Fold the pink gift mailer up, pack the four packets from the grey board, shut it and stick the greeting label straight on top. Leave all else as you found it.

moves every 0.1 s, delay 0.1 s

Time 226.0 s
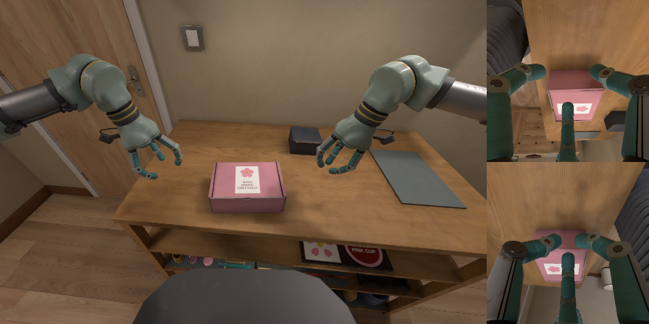C543 R557592348474597505451491413020t500482647i516509647m485509646e619540293 L442592349525597504451509587062t500539646i534480647m466480647e377545297 E501542

hold
hold
hold
hold
hold
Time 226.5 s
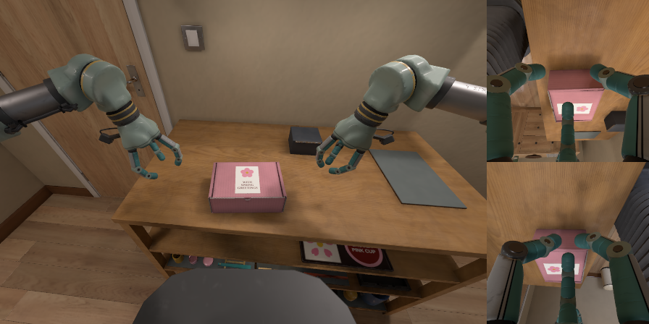C543 R557592348474597505451492413020t500482647i516509647m485509646e619540293 L442592349525597504452509587062t500539646i534480647m466480647e377545297 E501542

done
